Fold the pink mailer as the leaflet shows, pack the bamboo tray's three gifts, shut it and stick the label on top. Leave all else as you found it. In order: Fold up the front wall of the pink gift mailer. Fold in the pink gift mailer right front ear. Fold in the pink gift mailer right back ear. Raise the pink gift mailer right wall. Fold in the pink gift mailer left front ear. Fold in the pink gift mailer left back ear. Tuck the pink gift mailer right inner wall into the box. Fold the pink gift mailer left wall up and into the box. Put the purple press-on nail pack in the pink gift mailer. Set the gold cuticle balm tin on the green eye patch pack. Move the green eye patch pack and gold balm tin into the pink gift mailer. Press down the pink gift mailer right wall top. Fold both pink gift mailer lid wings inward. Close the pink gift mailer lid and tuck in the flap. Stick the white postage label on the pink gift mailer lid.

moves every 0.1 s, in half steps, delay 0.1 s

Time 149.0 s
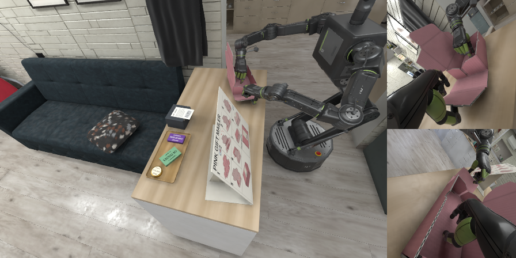C549 R553683511486599499506500400020t516523624i515573625m506543574r490540566l479539559e613641583 L552670454467590529547543423028t516483606i516424608m506456575r490460566l478461560e640653384

Rt502499501 L502442549516514512500e485498511
Rt501499501 L503448558515514510500e479502519
Rt501498501i501499500 L502456565515516510500e474512527
L501468572513518506500t501500500
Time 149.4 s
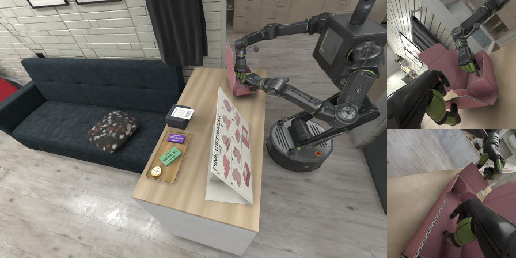C549 R553682511486599499506500400020t516523624i515573625m506543574r490540566l479539559e613640583 L552660465463583542536554424028t515482606i516424608m506456575r490460566l478461560e637653386

Rt501498500 L500478574512516505500
Rt501497500i500499500 L500490574509516505500
L500496564505516504500
L502502510502510501500
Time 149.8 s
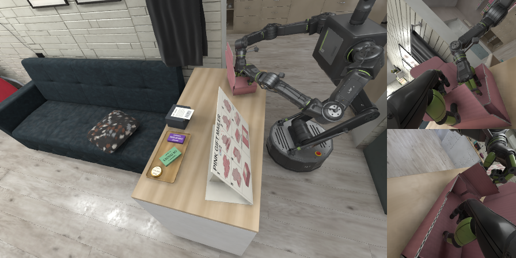C549 R553683511486599499506500400020t516522624i515572625m506543574r490540566l479539559e613641583 L552656482467578553523561424028t516482606i516424608m506456575r490460566l478461560e628657397

Rt500497501 L504504453502506501500
L505508427500504500500
Rt500496501 L504512425500504500500
L504522432e529502472
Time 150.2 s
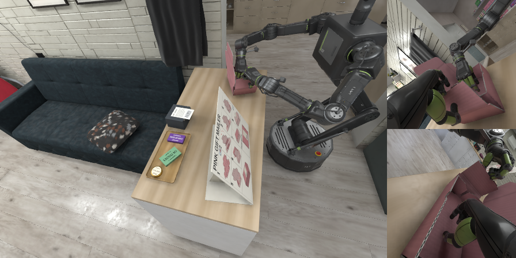C549 R553683511486599499506500400020t515522624i515572625m506543574r490540566l479539559e613641583 L553657471468578554520561424028t516482606i516424608m506456575r490460566l478461560e632658394

Rt500496501 L502530436498502499500m500500499
L502532436
L502524433498500499500
Rt500495501 L503504426496498499500
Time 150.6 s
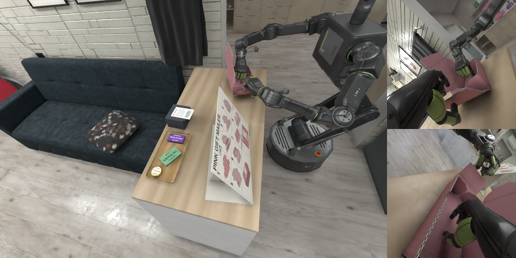C549 R553683511486599499506500400020t515522624i515572625m506543574r490540566l479539559e613641583 L554664454469578554519561423028t516482606i516424608m506456574r490460566l478461560e639660388

L503488429494500498500m500500501
L503486457
Ri500501501
hold
